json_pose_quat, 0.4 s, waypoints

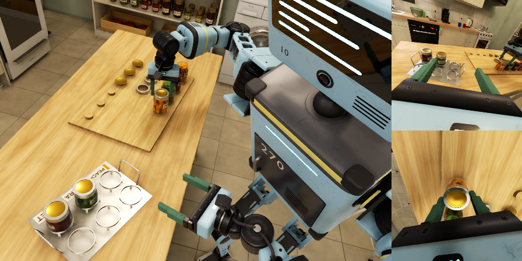R 191 -544 103, 0 1 -100, 87 -50 0, 59. L 406 -83 199, 42 -89 -17, -91 -42 0, 92. Base. Camera 648 207 786, -48 -53 -70, -83 54 16
{"right": {"position": [0.191, -0.544, 0.103], "rotation": [0.003, -0.866, -0.500, -0.001], "gripper": 0.059}, "left": {"position": [0.406, -0.083, 0.199], "rotation": [0.346, 0.646, -0.412, 0.542], "gripper": 0.092}, "base": [0.000, 0.000, 0.000]}

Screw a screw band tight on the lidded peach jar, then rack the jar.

{"right": {"position": [0.208, -0.524, 0.122], "rotation": [0.007, -0.618, -0.786, -0.003], "gripper": 0.049}, "left": {"position": [0.406, -0.083, 0.200], "rotation": [0.347, 0.645, -0.413, 0.542]}}
